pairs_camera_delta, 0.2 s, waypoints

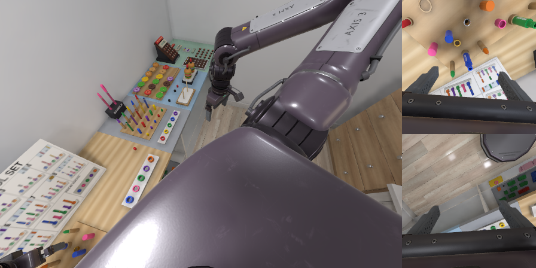R 73 -109 623, 0 51 86, -65 66 -39, 110. L -547 423 451, -27 44 85, -80 39 -46, 110. Base. Head -50 60. Camera 760, 0 -50 -86

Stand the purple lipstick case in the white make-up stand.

R: rotation rx=+0.1 ry=+0.0 rz=+0.0 | L: position x=+16 y=+42 z=-25 rotation rx=-0.5 ry=+2.0 rz=-10.5 | base forward=+0 left=+0 turn_left=+0.0
